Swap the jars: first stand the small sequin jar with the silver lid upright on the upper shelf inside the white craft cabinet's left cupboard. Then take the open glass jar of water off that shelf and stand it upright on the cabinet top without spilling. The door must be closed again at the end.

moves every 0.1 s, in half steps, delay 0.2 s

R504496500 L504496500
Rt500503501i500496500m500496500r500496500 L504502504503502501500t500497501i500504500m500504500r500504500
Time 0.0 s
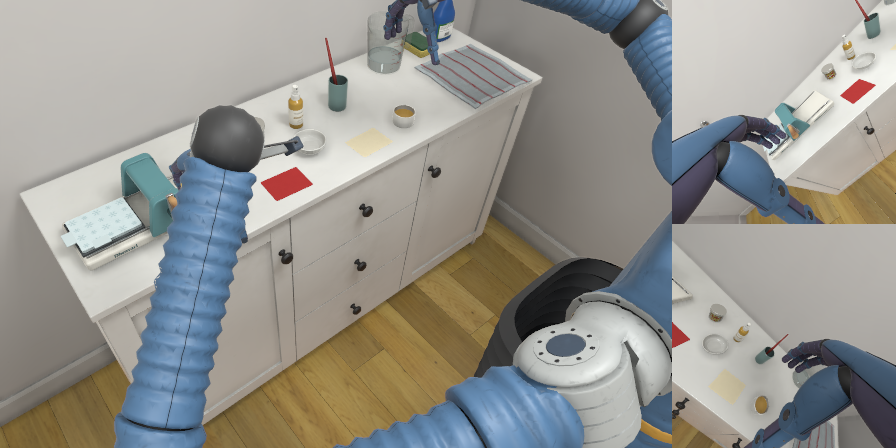C547 R546647517500600500437500578116t515473639i523611642m506611642r489611637e672638534 L460656401500600500563500422116t515527639i523389642m506389642r490388637e462670280

R502498499t500504502i500495500m500495500r500495500 L506510513505506502500t500494502i500507500m500507500r500507500
R497500499i500495500m500495500r500495500 L511526526510512506500t500491502i500510500m500510500r500510500
R491502500t500505502i500495500m500495500r500495500 L517544543518520509500t500490501i500510500m500510500r500510500
R478510500499498503500t500505501i500495500m500495500r500495500 L522558552521524512500t500491503i500511500m500511500r500511500
R460518500500498504500t500507502i500497500m500499500 L522564554524526512500t500491501i500511500m500511500r500511500
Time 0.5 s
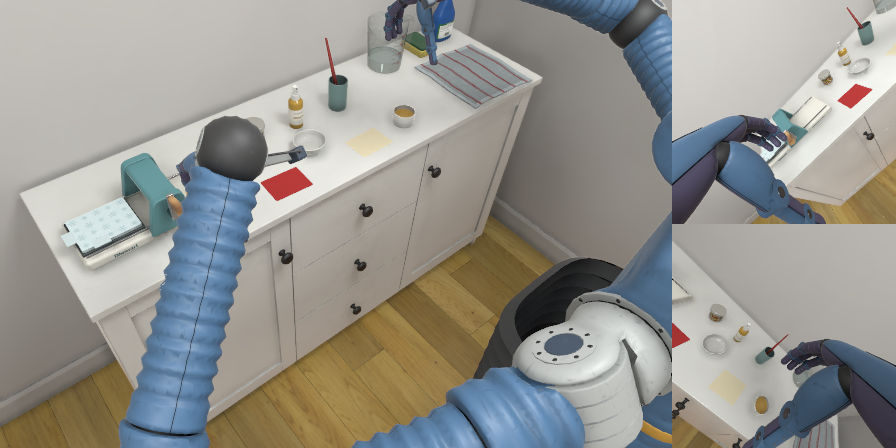C547 R545648517500600500437500578110t515479641i523603642m506604642r490604637e671638534 L462664409496599510554510416099t515515641i523402642m506401642r490401637e463672277

R445524501500498504500t500520504i499490501m500495500 L522566554526526512500t500493501i500501500m501500500r500506500
R431530501501496506500t500501500i500499500m500499500 L522568552527526513500t500485502i500505500m500502500r500504500
R426534504501496506500t500507501i500494500m500496500 L524572548527524513500t499503500i500502500m500502500
R425536502501496506500t500490497i501505499m500501500e443520493 L525574546528522515500t500505499i500505500m500505500r500503500
R425532502499496507500t500493498e439518490 L527574540529522517500t500504497i500503500m500505500
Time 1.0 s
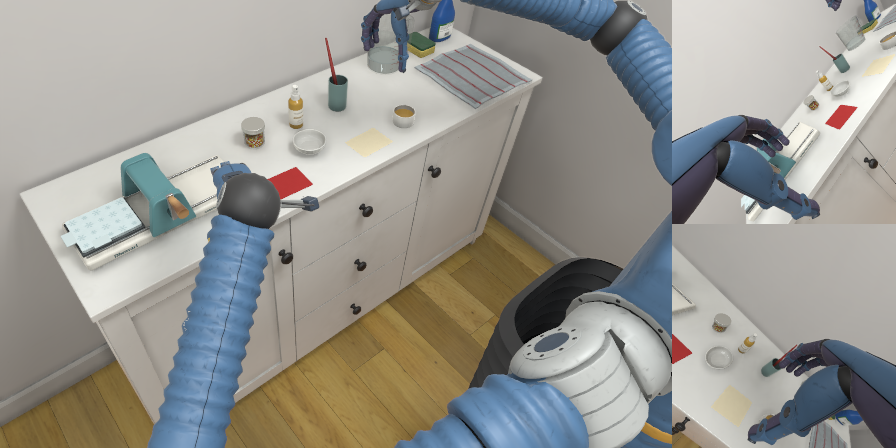C547 R529655517496600499435498576095t515489643i523597643m506600642r490602637e659643533 L466681423490595531533533411081t515505645i523410642m506408642r490410637e468678269

R425534502499496507500e441522489 L526576534529522517500t500497498
R425536502501496506500i500501500 L526578529529520517500
R425536502502496508500 L526578525529518517500t500496499
R427534501500496509500 L528580520529514517500t500497500
R428536500500496509500 L530580514530512519500t500487503i500509499m500505499
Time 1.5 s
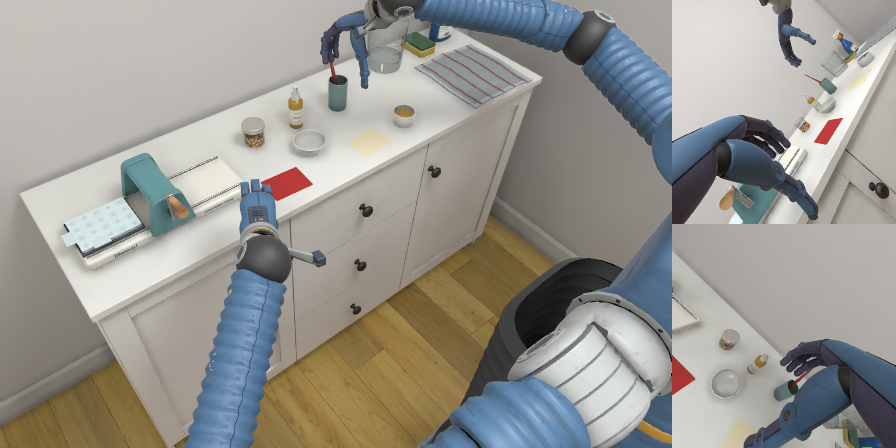C547 R507665518491600499432495573104t515482641i523601642m506601642r490602637e645648530 L472702433484581556509558419078t515506642i523413642m506413642r490412637e474689263

R428536500 L530580512530510519500t500499500i500501500m500501500
R427534501501498506500e440520479 L529582508530506521500i500498500m500499500
R425536502502496508500e442520478 L529586508532502520500
R425536502502496508500e441524476 L527586509532498520500
R427536501502496508500e440526474 L525584510531494518500i500499500
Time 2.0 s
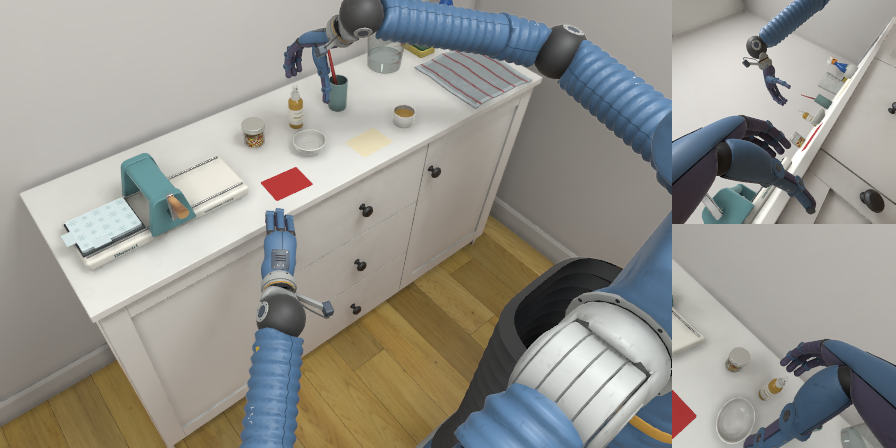C547 R484677518485599499430490571104t515482641i523601642m506601642r490602637e630654526 L480726438475556579490580441074t515503642i523414642m506413642r490412637e496725261

R428534503502498508500e441524471 L521584512531492518500
R429536502500498509500e443526471 L519584515531490518500
R431542501500496509500 L515584521531488518500
R439546504502496508500 L512582528529486517500
R451542505501496506500 L506570535528486515500
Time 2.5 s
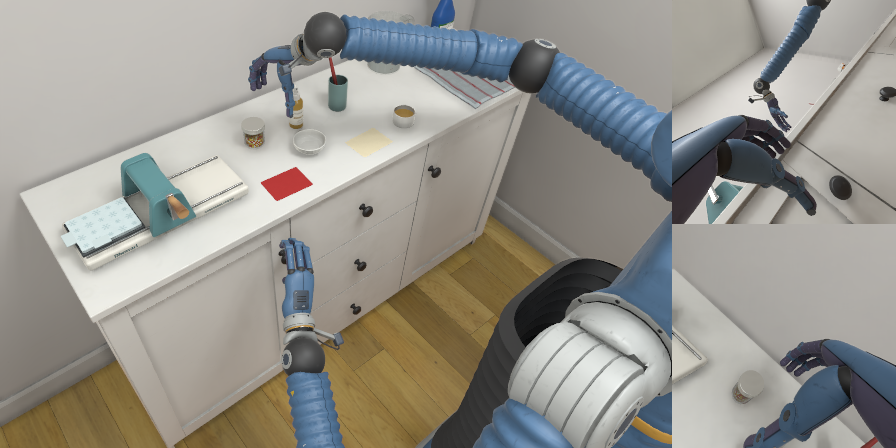C547 R466687519480598498429487569104t515482641i523601642m506601642r490602637e615660519 L483745441462529588481591462075t515503642i523413642m506413642r490412637e535761271

R466536504501498506500 L504554534524488512500
R483526502 L503536528518490509500
R494514501 L501520520510492506500
L500506509504496504500
hold
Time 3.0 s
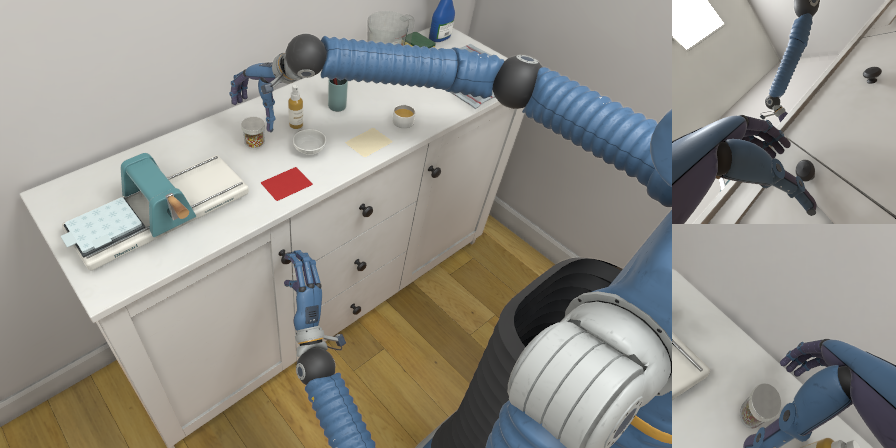C547 R457696520476597498428484567104t515482641i523601642m506601642r490602637e610666515 L484758449451507587474594478075t515503642i523413642m506413642r490412637e557776290

hold
hold
hold
hold
R504492500 L502494499
L502492499
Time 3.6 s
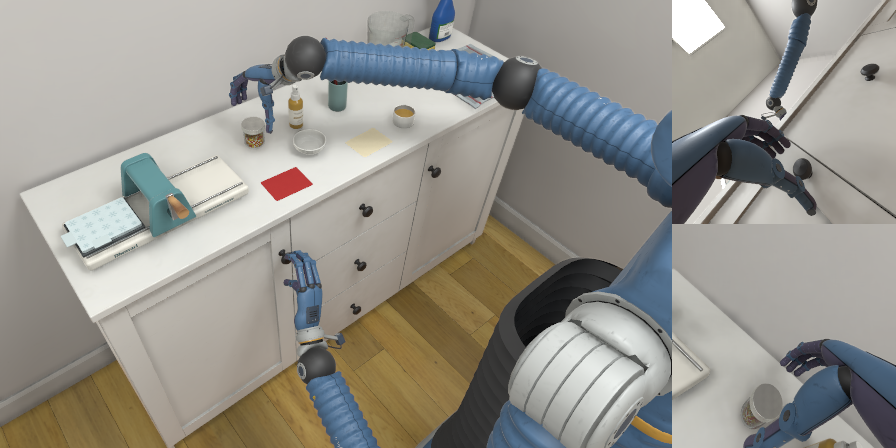C547 R457697520476597499428483567104t515482641i523601642m506601642r490602637e610666515 L483758449451506587473594478075t515503642i523413642m506413642r490412637e557776290

hold
R504496498
L503496501
Rt500501500i500499500 Lt500499500
R503504501t500504500i500496500m500496500r500496500 L500496504t500496501i500504500m500504500r500504500
R502516499t500505500i500494500m500495500r500495500e498508496 L496498513t500495501i500505500m500505500r500505500
R500534500t500504501i500494500m500495500r500495500e497518495 L488498526t500495501i500505500m500505500r500505500
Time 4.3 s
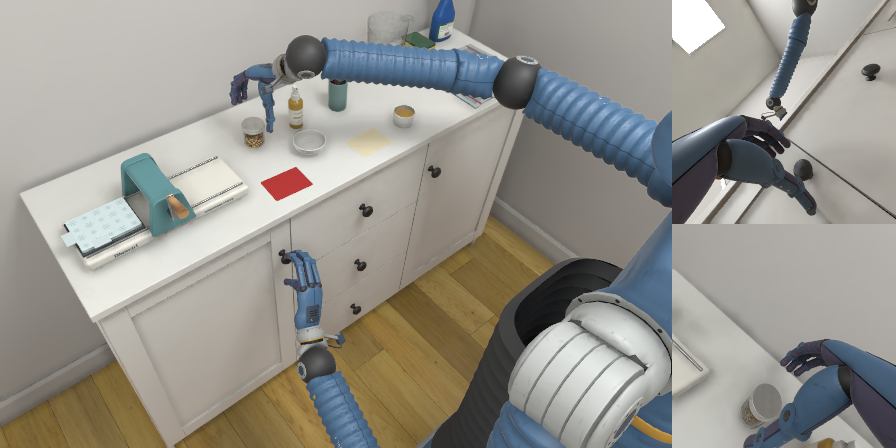C547 R457696520476597499428483567103t515483641i523600642m506601642r490602637e610666515 L483758450451506587473594478074t515503642i523413642m506413642r490412637e557776291

R501548502t500503502i500494500m500495500r500495500e497528495 L484498535t500496500i500505500m500505500r500505500
R503554501t500504500i500494500m500495500r500495500e499532494 L483500533t500496500i500505500m500505500r500505500
R502540499t500501501i500495500m500495500r500495500e499526494 L487500527t500495500i500505500m500505500r500505500
R502518499t500501500i500495500m500495500r500495500 L493494517t500495500i500505500m500505500r500505500
Rt500503499i500495500m500495500r500495500 Lt499495500i500505500m500505500r500505500
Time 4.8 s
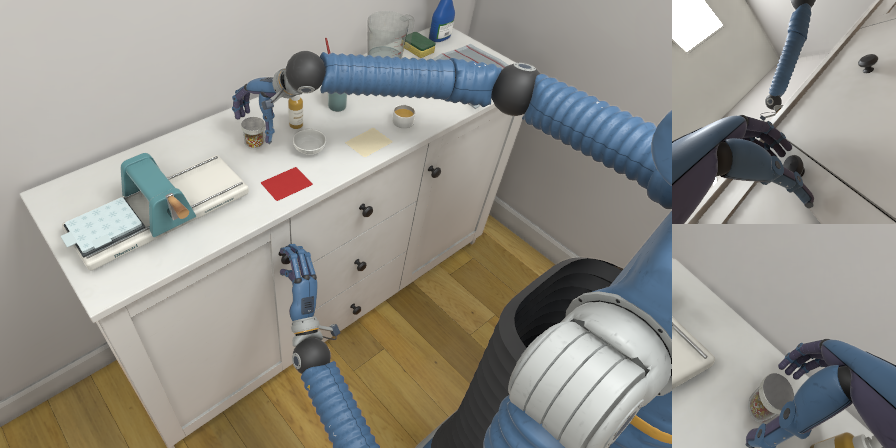C547 R457708520476597498428484567086t515490642i523590642m506592642r490593637e610671514 L479758457451506587473594478057t515494644i523422642m506422642r490421637e553777298

Rt500506498i500495500m500495500r500495500 Lt499500500i500505500m500505500r500505500
Rt500506499i500495500m500495500r500495500 Li500505500m500505500r500505500
Rt500504500i500495500m500495500r500495500 Lt500501500i500505500m500505500r500505500
Rt500504500i500495500m500495500r500495500 Li500505500m500505500r500505500
Rt500504500i500495500m500495500r500495500 Li500505500m500505500r500505500
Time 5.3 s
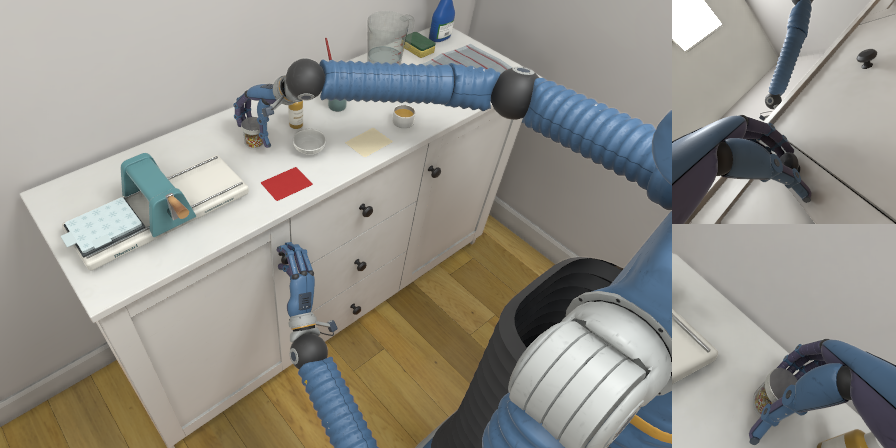C547 R457710520476597499428483567075t515493642i523582642m506584642r490585637e610672514 L479758458451506587473594478046t515491644i523430642m506430642r490429637e553777299

Rt500505501i500495500m500495500r500495500 Li500505500m500505500r500505500
Rt500499500i500501500m500495500r500495500 Li500505500m500505500r500505500
Rt500509502i499495499m500498499r500495500 Li500499500m500505500r500505500
Rt500528504i498486497m500494498 Lm500505500r500505500
Rt501546503i498477495m500489497 Lm500505500r500505500
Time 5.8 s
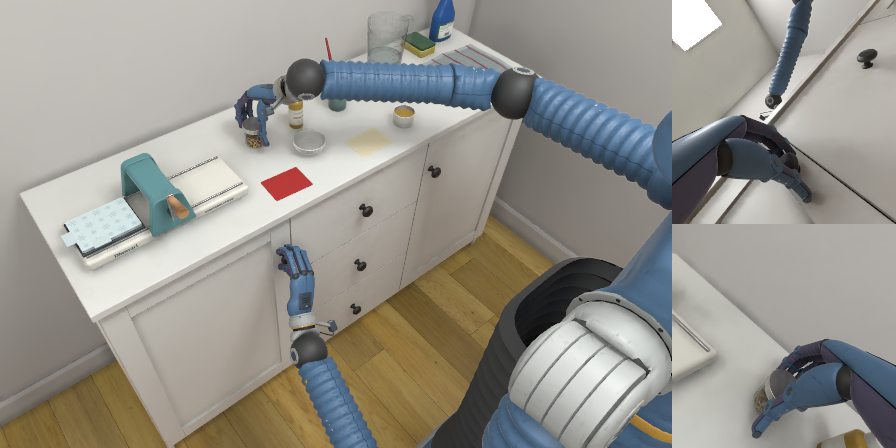C547 R457710520476597499428483567066t515497642i523578642m506578642r490576637e610672514 L479758458451506587473594478039t515491644i523435643m506438642r490438637e553777299

Rt501545501i498474493m500485496r500498500 Lm500506500r500505500
Rt502542499i498472492m500481495r500494499 Lm500506500r500505500
Rt502539497m500480494r501490497 Lm500507499r500505500
Ri497476493r501489497 Lt500491501i499505498m500504497r500501500
Lt501472501i498514495m500508495r500499500
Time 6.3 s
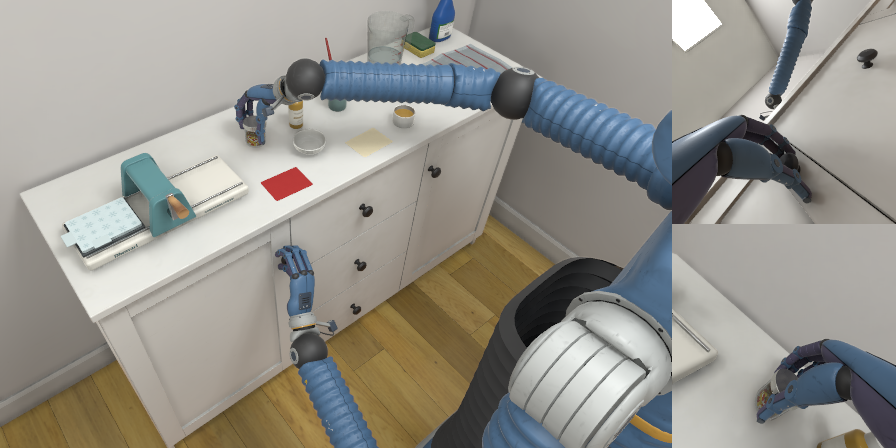C547 R457710520476597499428483567048t515513647i524574642m506580642r488578638e610672514 L479758458451506587473594478038t515491644i523434642m506443644r490445638e553777299

Lt502455498i498522492m499513493
R502494499 Lm499515493
R504488498t501538498m500480495 L504494498t502471499i498518494m499514493
R505480497501498502500 L504492496t502475499i497517494
R507470496 L506492495t502473499i497518493m500515493
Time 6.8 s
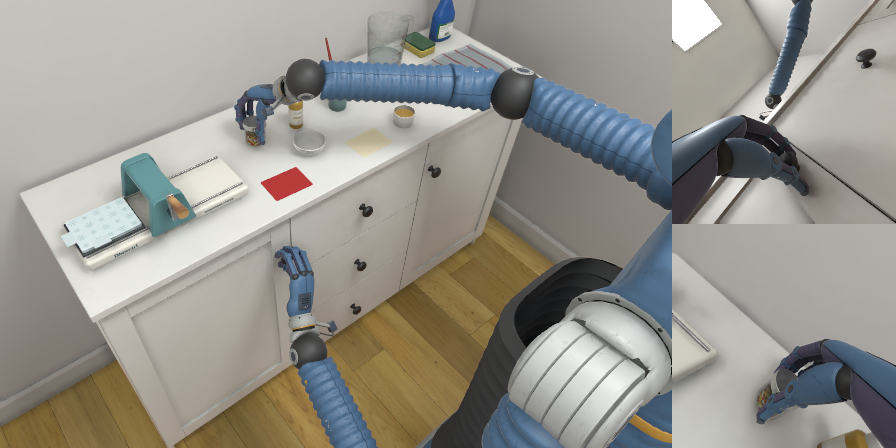C547 R456710520476597498428483567050t515512646i524573642m505580642r488577638e610672514 L478759458451506587473594479028t514482646i524436642m505442643r490445638e553777299

R511466486500498500500 L509492491500502500500t502467498i497521492m500516492
R517466471500496500500 L513492485500504500500t503462497i497523491m500517492
R523470457500496500500e511492508 L516492479500506500500t503460496i497524490m500518491
R531474446500496500500e516496510 L520492472500508500500
R536478437500494500500e516500510 L528492457500512500500
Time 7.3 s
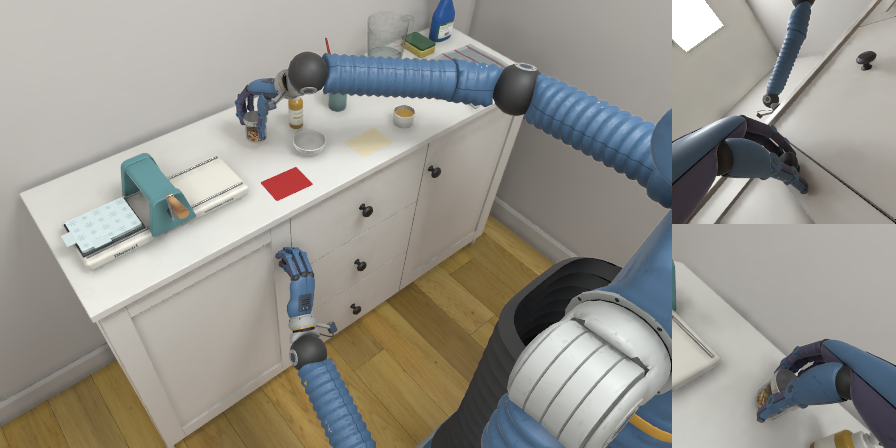C547 R459703515476597498426483565048t515513647i524573642m505580642r488577638e613669516 L480759456453506588473594479024t515478647i523436642m505442643r490445638e552776296

R536484433500494500500e515504508 L538492436500520500500
R536488433499494498500e514506506 L541494417500526500500
R536486433497494499500e512504505 L541494408500528500500
R534484434498494501500e509502504 L538494402500528500500
R534486434500494500500e506502504 L535494400500530500500
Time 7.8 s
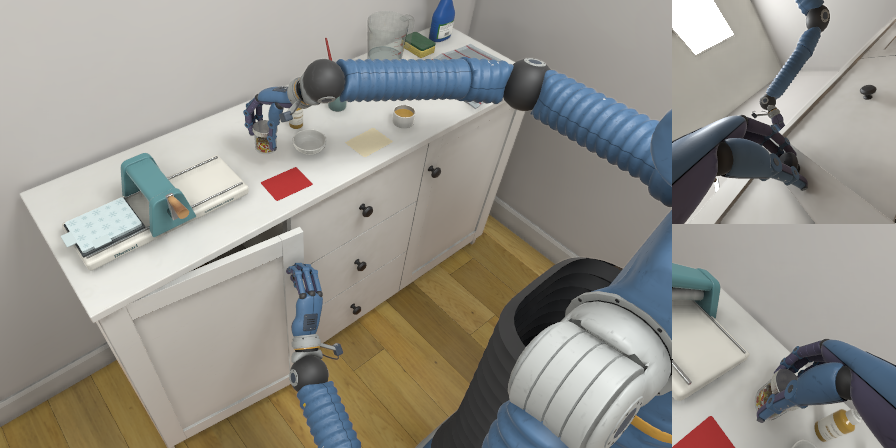C547 R468699497476597497423483562048t515513647i524573642m505580642r488577638e618669519 L490759439470506595470594484022t515477647i524437642m505442643r490445638e545766274

R534488434499494498500t500536497r502490498e503504501 L528494399500530500500
R533488432499494498500e499506498 L523494399500530500500
R530490431500494500500e499504498 L518494397500530500500
R529492432500494500500t500536498i496477494e496502497 L512494395500530500500
R528492439500494500500e494502496 L506494396500530500500t501465494m500517492
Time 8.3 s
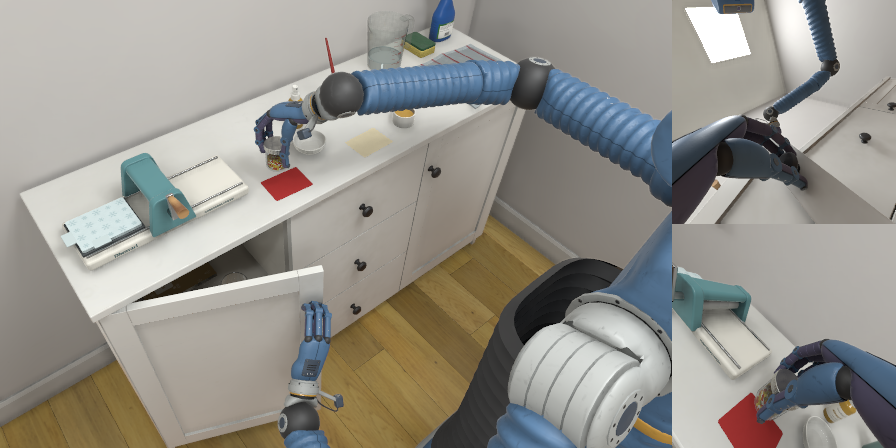C547 R476696479476597496420483557050t515512646i524573642m505580642r488577638e620669520 L498759411496506600467594493022t515477647i524437642m505443643r490445638e533745249

R524494445e491504496 L500494397500530500500
R518496455499496498500e491504496 L495494402500528500500
R513494464 L492494408500526500500
R512492474500498500500 L492492426500522500500
R510496484498498501500 L493492450498514501500
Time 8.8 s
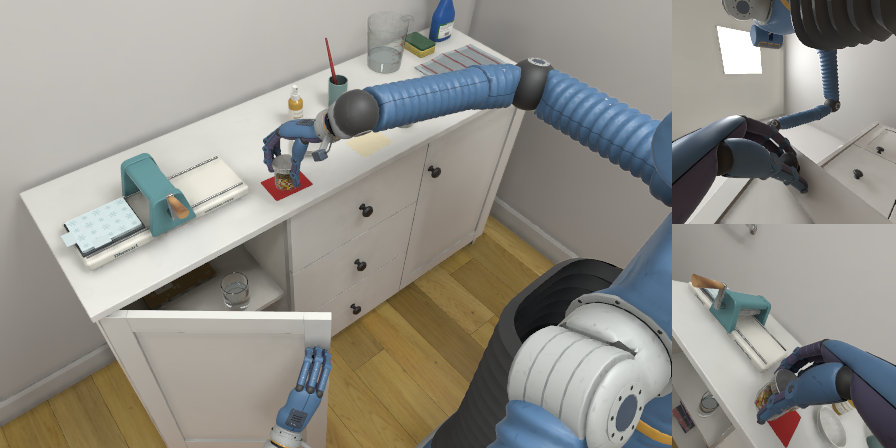C547 R481696465477597495418483554049t514512646i523573642m505579642r488577638e619669519 L499759384521505598467594502026t514481646i524437642m505443643r490445638e523724235

R505496493 L498492474499508503500i496522491m500516493
hold
L502494499
R504496498
hold
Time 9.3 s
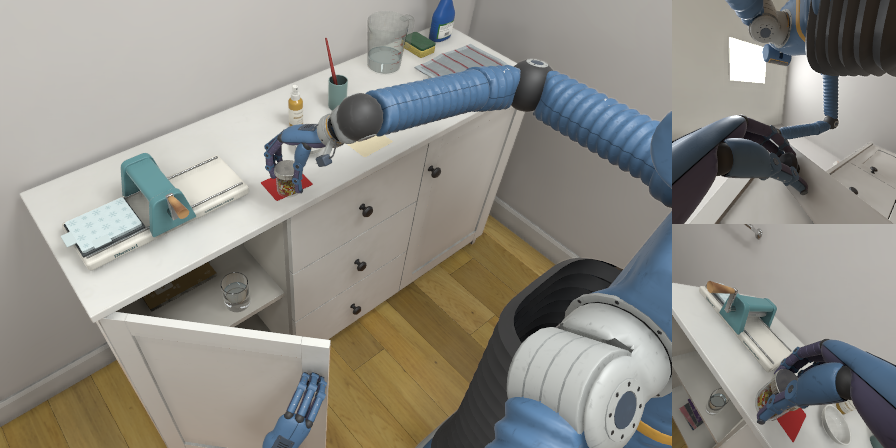C547 R482696463477597494417483554049t514512646i523573642m505579642r488577638e618670519 L498759377528505596466594505027t513481646i522437642m505443643r490445638e520719234

hold
Rm500481496r503489497
R504496498
R507500487502498499500 Lt504462495
R510506470503496501500
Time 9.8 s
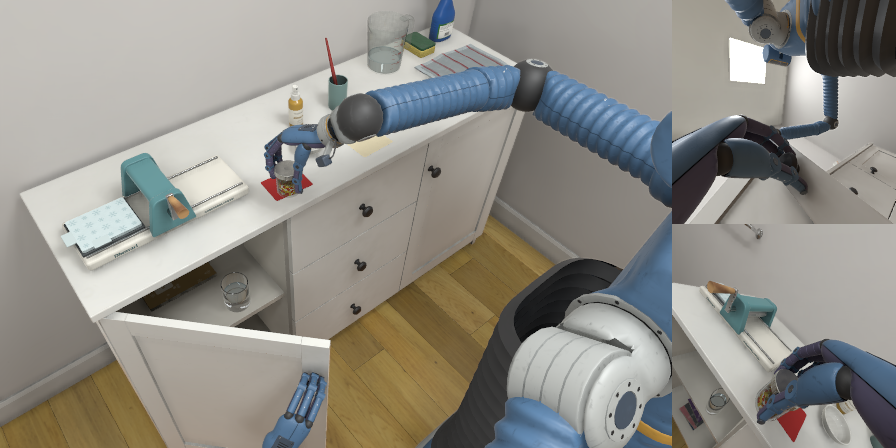C547 R482696462477597494417483554049t515512646i523573642m505579643r489577638e618670519 L498759377529505596466594505027t513481646i522436642m505443644r490445638e520720234

R515518445501492502500e486514489
R519530426501490502500e479520486
R516546416503488501500e475530481
R513562415502488499500t501536498r502490498e472542476
R506572423500488500500e473548473
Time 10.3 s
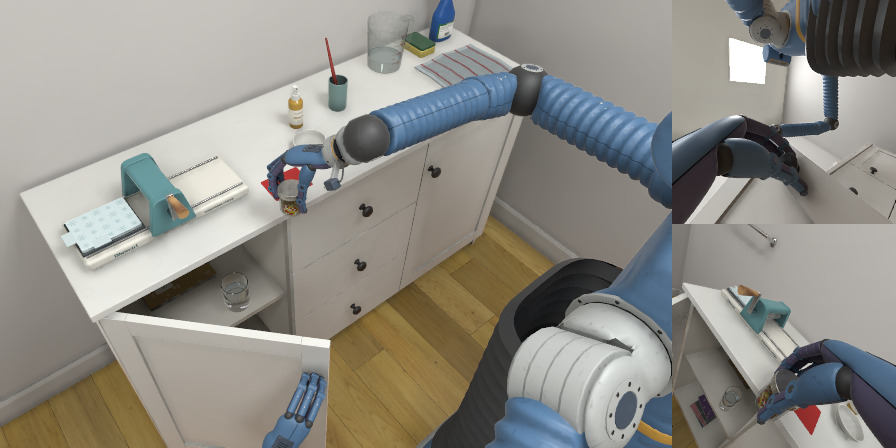C547 R485704447476597494414482547049t515512646i523573642m505579643r489577638e615674517 L498759377529505596466594505028t514482645i522436642m505442644r490445638e520720234

R500580433500488500500e472552471 L503492501
R492590444502490499500e473556469
R483592453503492501500e474556466
R477594462501494502500e475556463
R470596471501494502500e477556462
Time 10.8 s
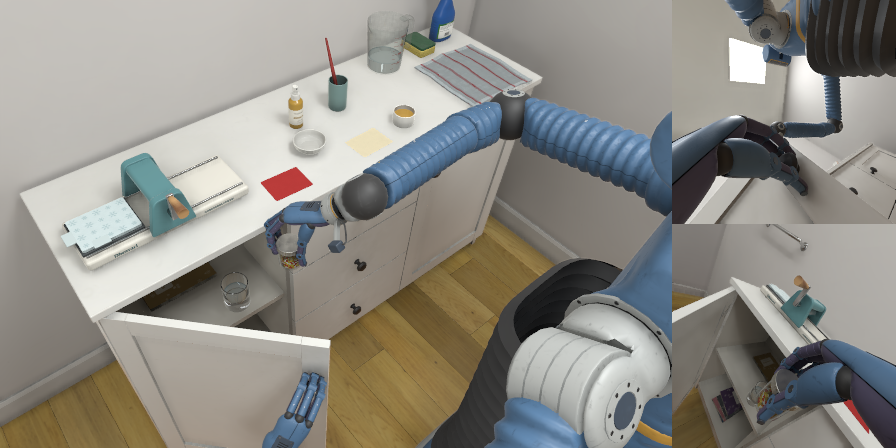C547 R483727430478597493409482538049t515512646i523573643m505579643r489577638e609687509 L498759377529505596466594505028t514482645i522436642m505443644r490445638e520719234

R460594482503494501500e474552462
R453592490e472548458 Lt504461496i498522491m501515493
R447590497501498502500e471546456
R441584503e468540454
R437584509503500501500e465538448
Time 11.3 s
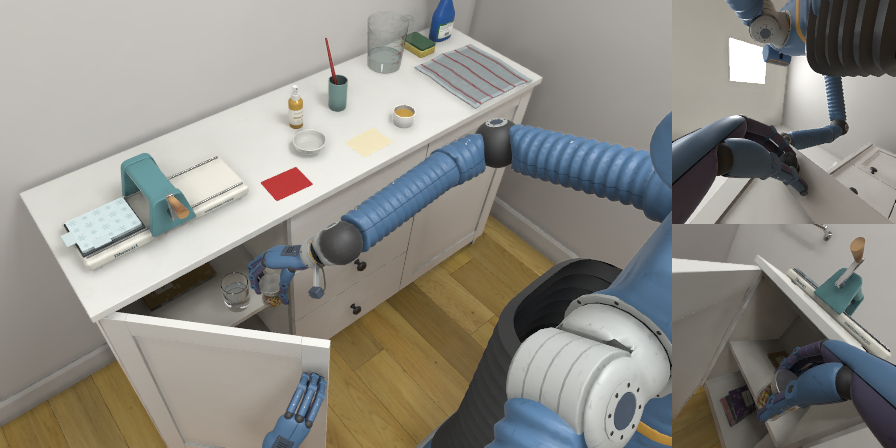C547 R471753426478597493408481534050t515512646i523573643m505579643r489577638e602700500 L498759377529505596466594505028t514482646i523437642m506442644r490445638e520719234

R432578512e461536444
R428574513502500504500e467556434
R428574516502502504500e469566424
R426570522t501537498i497478494m501482496
R420564524504502503500
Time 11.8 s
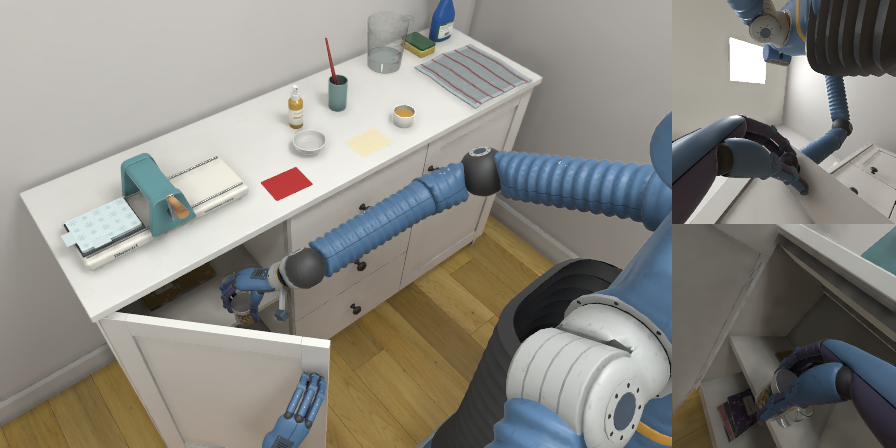C547 R453776429477597495408480534049t515512646i523573643m505579643r489577638e594712485 L498759377529505596466594505028t514482646i523437642m506442644r490445638e520719234

R419560530
R416552533502500504500e436498413
R418546537502496504500e434488408
R426540535502492504500e433486402
R449532528502492504500e446490415
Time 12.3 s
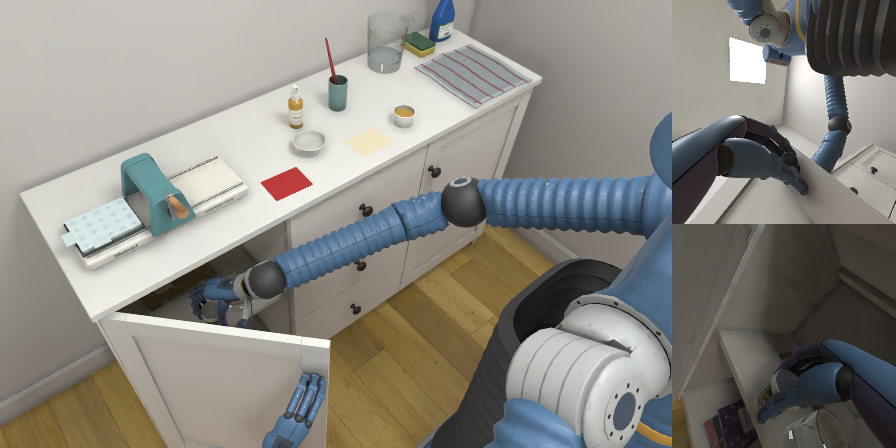C547 R428795437477597496407479531049t515512646i523574643m506579643r489577639e580714464 L498759377529505596466594505028t514482646i523437642m506442644r490445638e520719234

R470524517502494504500
R487518511502496504500
R499514503
hold
R504496498
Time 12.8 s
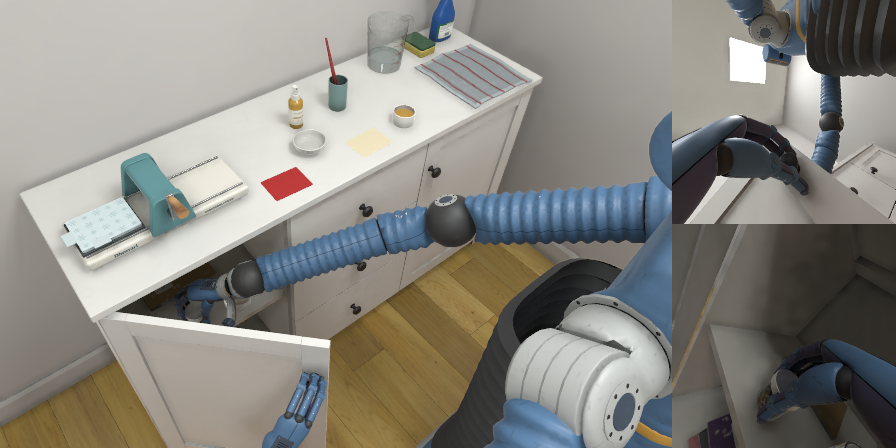C547 R422802441475597496406478527049t515512646i523574643m506579643r489577639e573713452 L498759377529505596466594505028t514482646i523437642m506442644r490445638e520719234

hold
hold
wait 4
R505492497t501526499i498484496m500488497r501493498
Rt500507500i499495499m500496499r500498500
R506492499t500500501i500501500m500500501r500501500
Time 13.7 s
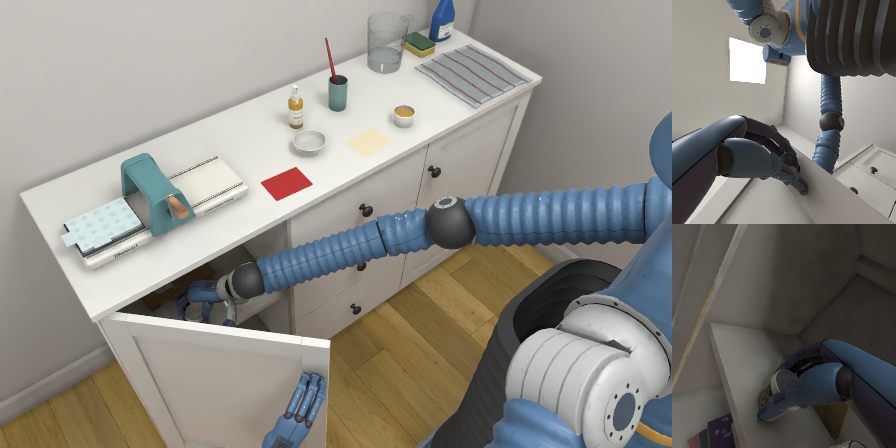C547 R422802441475597496406477527050t515512646i523574643m506579643r489577639e573713451 L498759377529505596466594505028t514482646i523437642m506442644r490445638e520719234

R506492499t500501502m500501500
Rt500502500r500501500
R504492500t500499498i500501500m500501499r500501500
R506490499t500496497i500503500m500503500r500504500
R506490499t500486497i500509499m500509499r501510499
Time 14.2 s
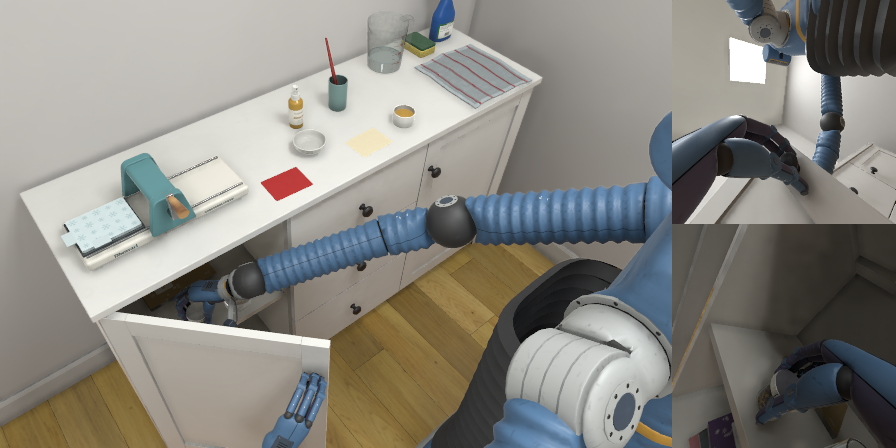C547 R422801441475597496406477527056t514508646i523576643m506582644r489579639e573713452 L498759377529505596466594505028t514482646i523437642m506442644r490445638e520719234

R506486499500502500500t501476497i499516499m500516498r501513499
R508478503501506502500t501475497i500519499m500515499r501518499
R513464509500514504500t500478496i500518500m500512500r500515499
R519452515502522508500i500513500m500509500r500513499
R525450523500528509500i500508500m500507500e522510531
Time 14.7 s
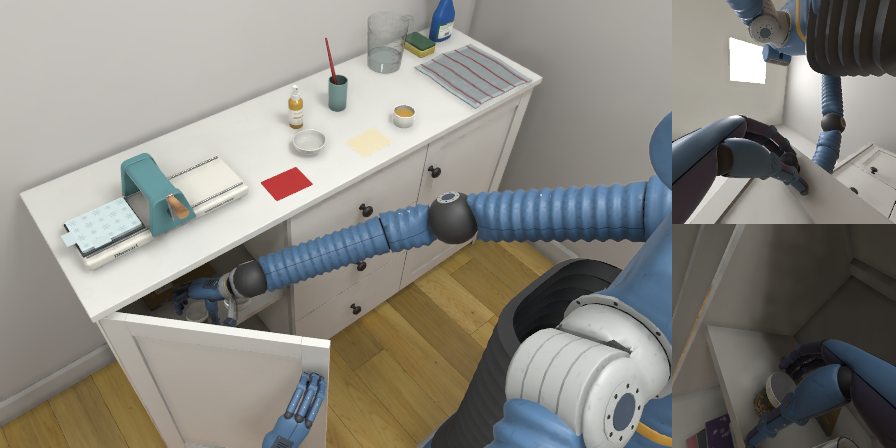C547 R424797442474596497408476532104t515480642i523599642m506600642r490600638e576714457 L498759377529505596466594505028t514482646i523437642m506442644r490445638e520719234

R530456529500532509500r500504500e523512529
R538466535500534509500e525518523
R544478534501534506500
R548484534501534506500
R555490533500534504500
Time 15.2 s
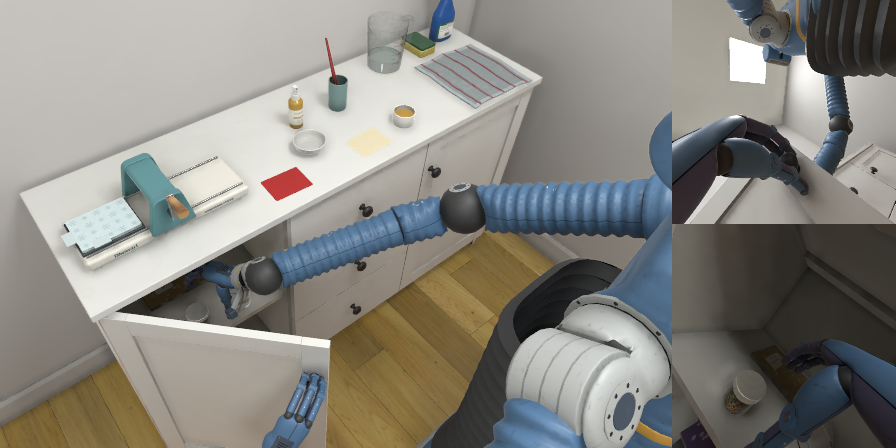C547 R432788450467594507424469557116t515474639i523607642m506607642r490608637e585718467 L498759377529505596466594505028t514482646i523437642m506442644r490445638e520719234

R555494533500532504500e525524510 Lt504461496i497521492m500514494
R547496530500530504500t500501501e519518506
R534498523499522503500e509514500
R521498514501514502500t500502501e502508495
R510494506t500502501e496502493
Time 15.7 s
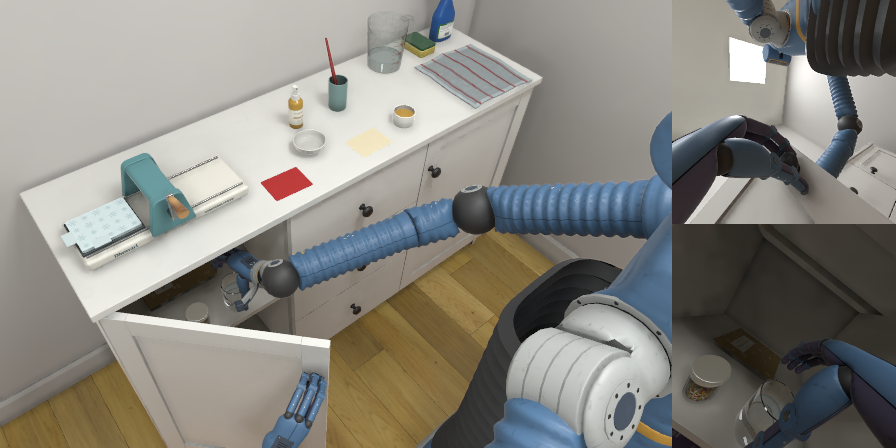C547 R444787459466593515443467576116t515474639i523607642m506607642r490608637e592724472 L498759377529505596466594505027t515482646i523436642m506442644r490445638e520719234

hold
hold
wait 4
R500496500
hold
hold
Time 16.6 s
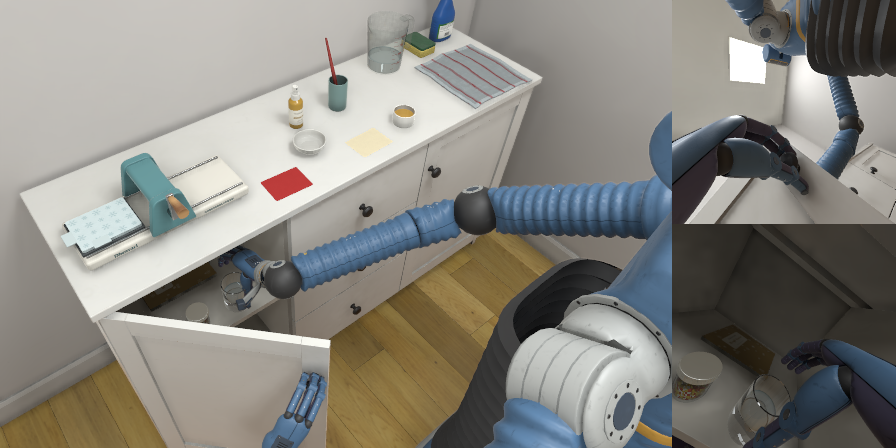C547 R445787460466593517445466577116t515476640i523607642m506607642r490608637e593725472 L498759377529505596466594505028t515482646i523436642m506442644r490445638e520719234

hold
R501504502t500502501i500497500m500497500r500496500
R499514503t500503501i500495500m500496500r500495500
R499528503t500504501i500495500m500496500r500495500
R499536503t500505501i500495500m500496500r500495500
R501532502t500505501i500495500m500496500r500495500
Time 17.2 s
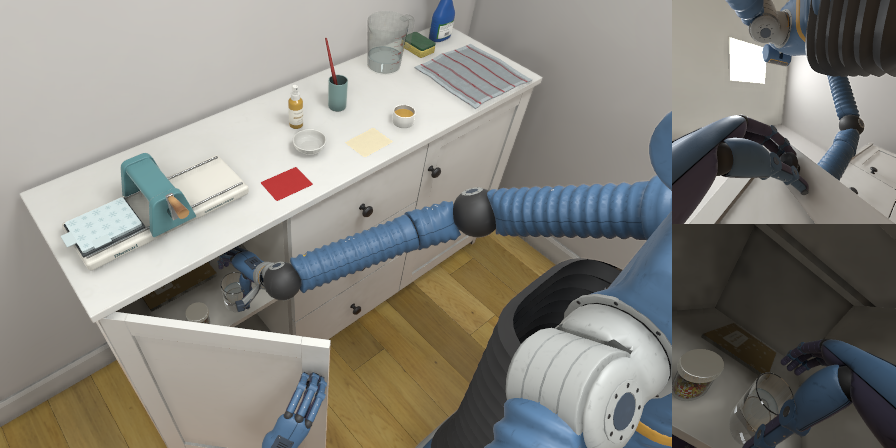C547 R444792460466593517445466577108t515479641i523601642m506603642r490602637e592726470 L498759377529505596466594505028t515482646i523436642m506442644r490445638e520719234

R503520501t500507500i500495500m500495500r500495500
R503508501t500506503i500495500m500495500r500495500
Rt500509499i500495500m500495500r500495500
Ri500495500m500495499r500495500
Ri500495500m500495500r500495500
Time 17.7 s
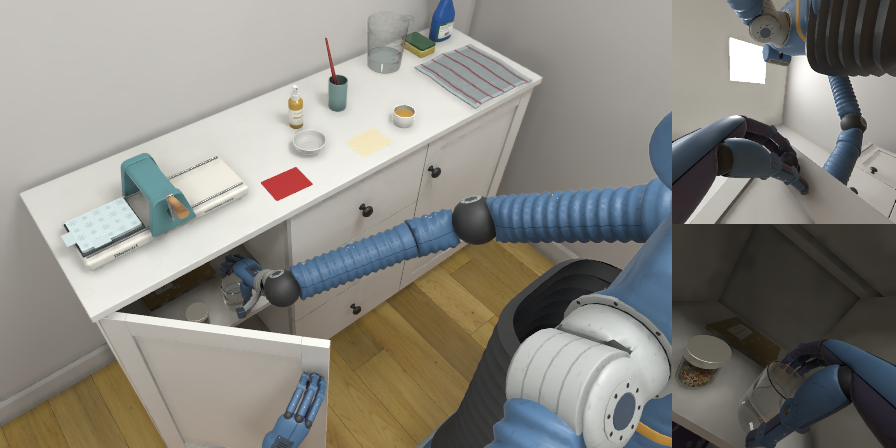C547 R444797461466593517445466577091t515489644i523594642m506596642r490595637e592728467 L498759377529505596466594505028t515482646i523436642m506442644r490445638e520719234

Ri500495500m500495500r500495500
Ri500495500m500495500r500495500
Ri500495500m500495500r500495500
Rt500504499i500495500m500495500r500495500
Rt500499500i500499500m500495500r500495500
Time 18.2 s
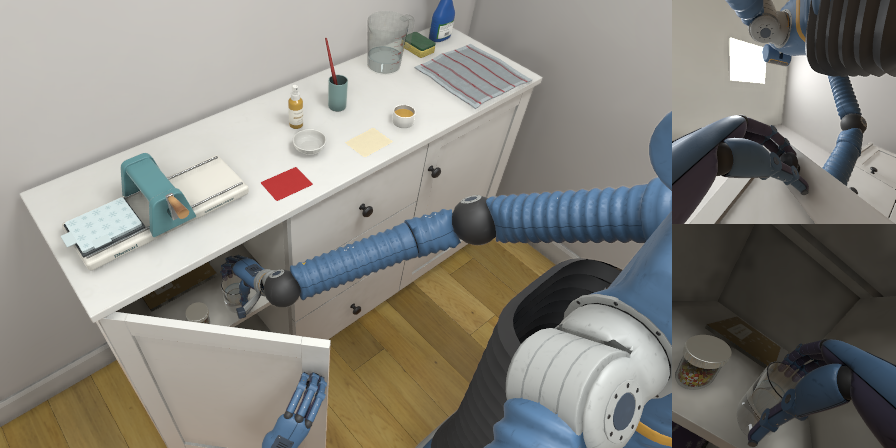C547 R444797461466593517445466577081t515491641i523587642m506588642r490587637e592728467 L498759377529505596466594505028t515482646i523436642m506442644r490445638e520719234

Rt500516504i499491499
Rt501534506i499482497m500492498
Rt502549504i498474495m500488497
Rt502545503i498473495m500485497r500493499
Rt502541502i498471494m500483496
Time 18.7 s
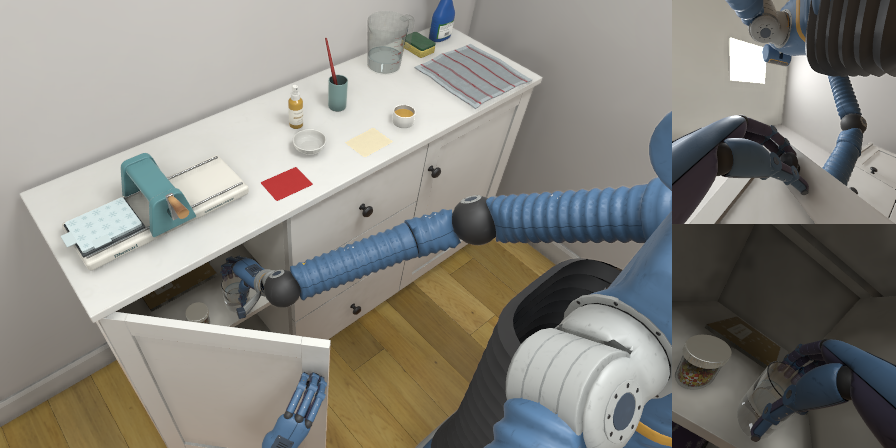C547 R444797461466593517446466577073t514499644i523587642m505588642r490584637e592728467 L498759377529505596466594505028t515482646i523436642m506442644r490445638e520719234

hold
Rr500492499
R502490499
R504484498e493490499
R505476497
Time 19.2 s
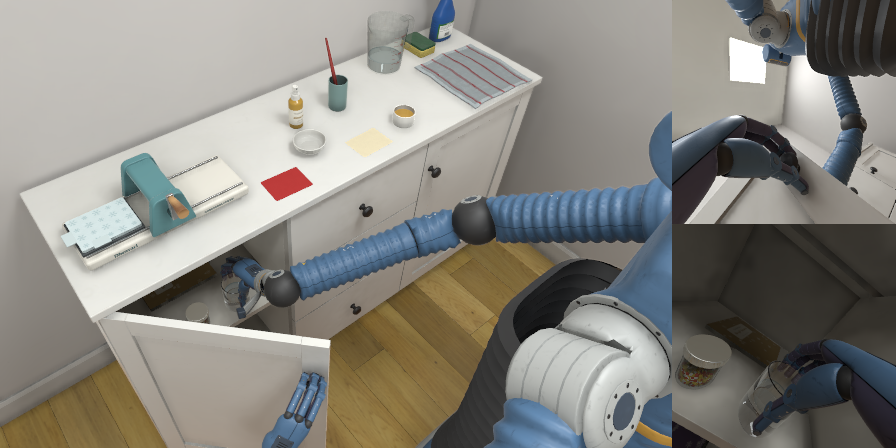C547 R444797460466593517445466577072t514500645i524587642m505588642r489582637e592728467 L498759377529505596466594505028t515482646i523436642m506442644r490445638e520719234

R505470497
R504472496
R503478496
R504486498
Rt502538501i497470494r501494499
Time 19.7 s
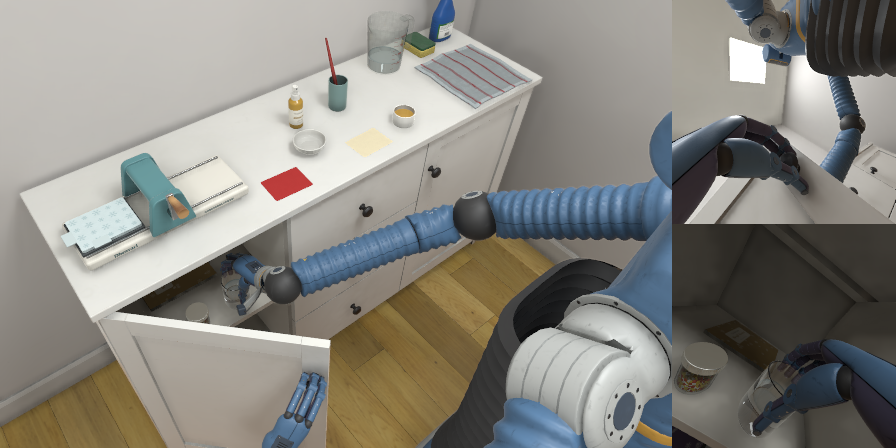C547 R445792460466593517446466577072t514500645i524587642m505588642r489582637e593726470 L498759377529505596466594505028t515482646i523436642m506442644r490445638e520719234

hold
hold
R506488495t502538502r501493499 Lt504461496m500513494
R513482491
R523472484
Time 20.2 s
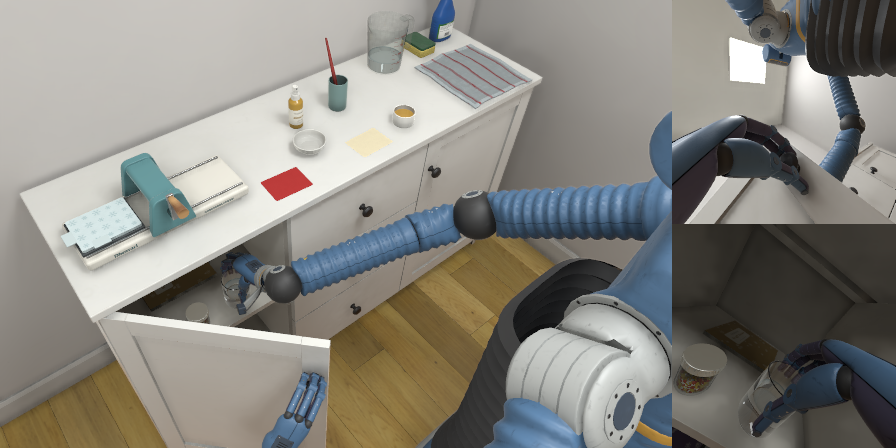C547 R445791460466593517446466577073t514499644i523587642m505588642r489582637e593726470 L498759377529505596466594505027t515482646i523436642m506442644r490445638e520719234

R536464478500498500500e516500519
R546452468e522500527
R556442461500498500500e526500529
R564436454e529502530
R569430454500498500500e528500529
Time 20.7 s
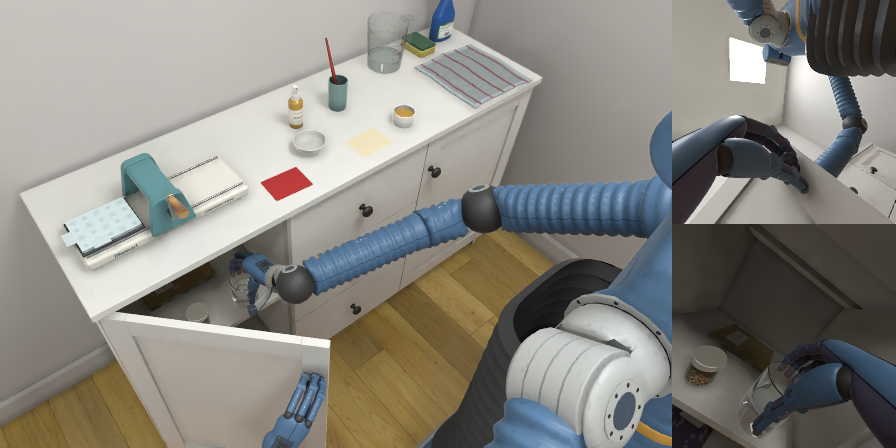C547 R455782452466592516445466576072t514500645i523587642m505588642r489582637e600727477 L498759377529505596466594505027t515481646i523436642m506442644r490445638e520719234

R569426454499496498500e525498528
R568422457e521494525
R566420458500496500500t502536502m501483497r501494499e516490523
R564416463e513486522
R561410470500496500500e509482522
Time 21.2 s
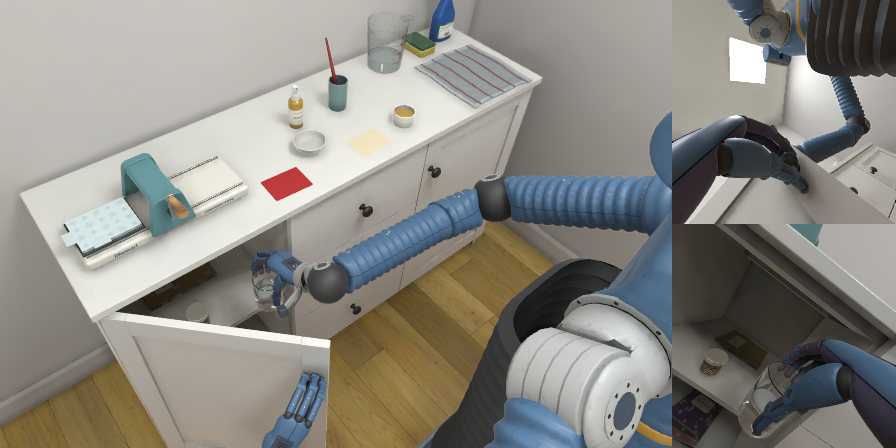C547 R472763441465592515443466575072t514500645i523587642m505588642r489582637e608726486 L498759377529505596466594505027t515481646i523436642m506442644r490445638e520719234

R555406477e505478524
R550402484499496498500e500474522
R547398490e498468523
R539394503502496499500e496462524
R531392509502496499500e495458525
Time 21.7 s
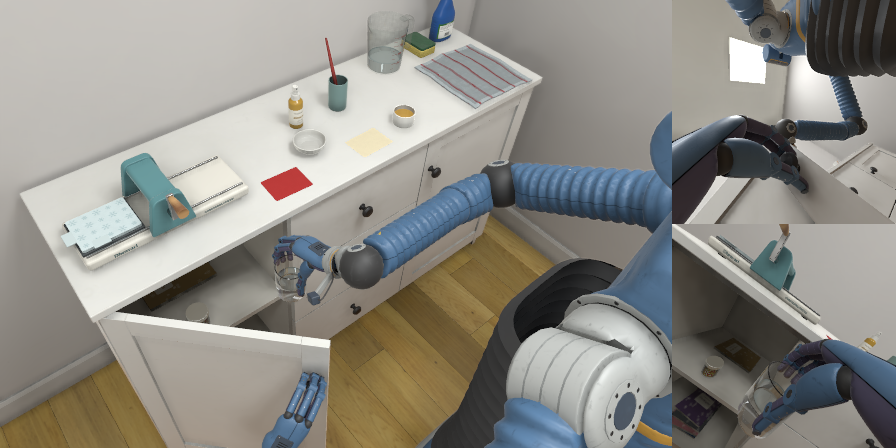C547 R487737435465593513440467573071t515500645i523587642m506587643r490582637e610720494 L498759377529505596466594505027t515481646i523436642m506442644r490445638e520719234

R524392517500496500500e493456526
R518392527500496500500e494452528
R511396539500496500500e496450529
R504400547500496500500e501448529
R496410558500496500500t502534502m500484497r501495500e505452529
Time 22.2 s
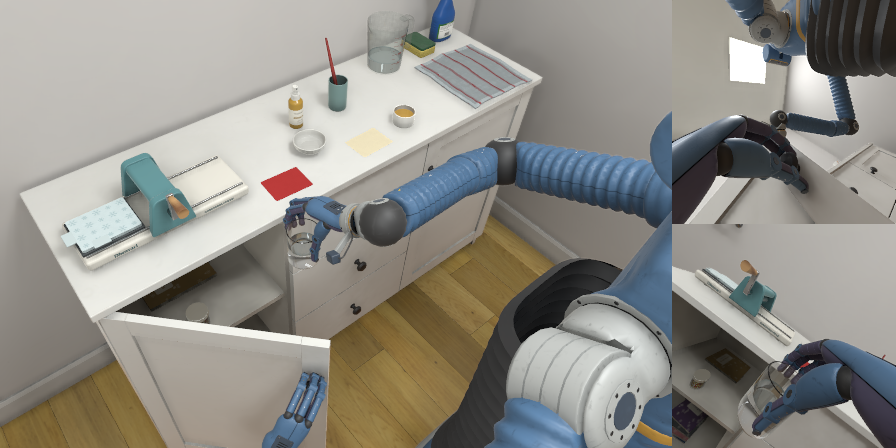C547 R492713441464593512437466570071t515500645i523587642m506587643r490582637e610708502 L498759377529505596466594505027t515481646i523436642m506442644r490445638e520719234

R487420572500496500500e510454529
R479438582e516462528
R471452590501498502500t502535501i497471495r500498500e517468525
R467470595501496502500e519478520 Lt503461495m500512495
R463482597e515484517
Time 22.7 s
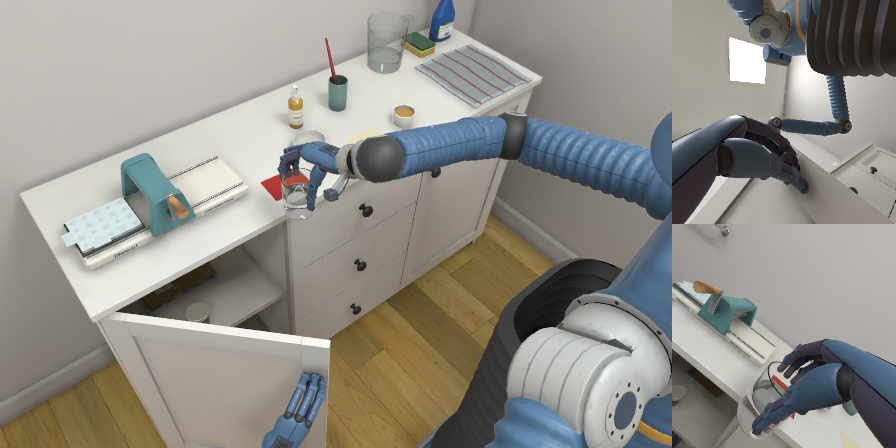C547 R486694463464593511435467568072t514500645i523586643m505587643r489582638e615696510 L498759377529505596466594505027t515481646i523436643m506442644r490445638e520719234

R461492596501498502500e511486513
R458500595e506490508
R455500594501498502500t502535502r501497499e502490504
R454504592501496502500e497492499
R456512587e494496496
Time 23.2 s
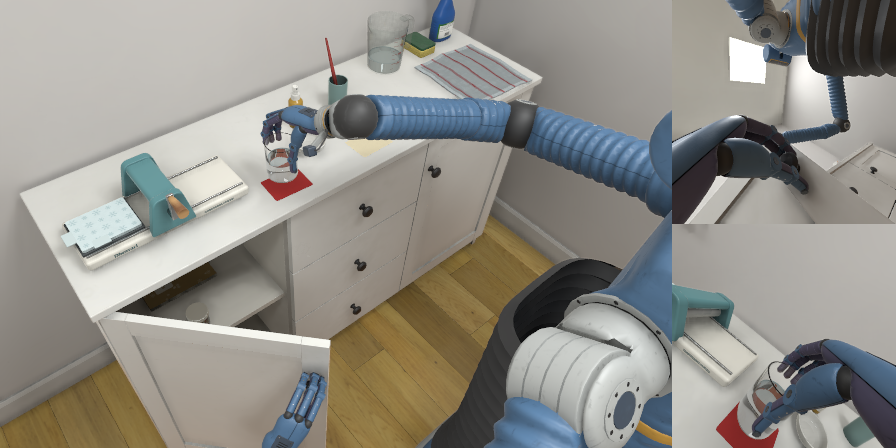C547 R473695489464593510433467566073t514499644i523586643m505587643r489582638e618692514 L498759377529505596466594505027t515481646i523436643m506442644r490445638e520719234

R461518578501498502500e489498496
R469524563501498502500i498471494r501496500e488504495
R476526546501498502500e489508492
R488522524501498502500
R496520509
